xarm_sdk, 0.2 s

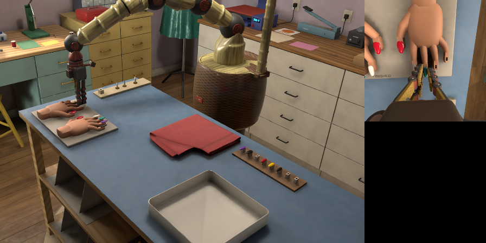R 787 -134 849, 0 0 -100, 18 -98 0, 13. Camera 1233 1491 1661, -47 -74 -49, -85 52 3
arm.set_servo_cartesian([787.2, -134.2, 849.4, -180.0, 0.1, 10.5])
arm.set_gripper_position(82)

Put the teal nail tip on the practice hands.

arm.set_servo_cartesian([787.0, -134.5, 849.3, -179.5, 0.0, 10.4])
arm.set_gripper_position(147)
